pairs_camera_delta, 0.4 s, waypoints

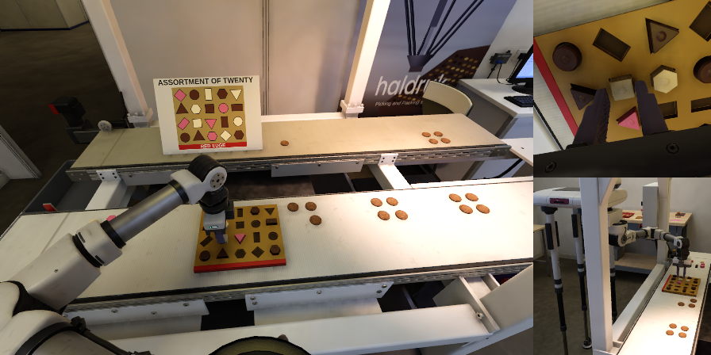R -127 156 663, 0 74 67, -9 -67 74, 28. Base. Head -4 42. Camera 609, 0 -74 -67

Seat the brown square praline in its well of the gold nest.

position x=-139 y=-8 z=-13 rotation rx=+0.0 ry=+0.0 rz=-0.1 grip=+4 | base forward=+0 left=+0 turn_left=+0.0 | head pan=+0.0 tilt=+0.1
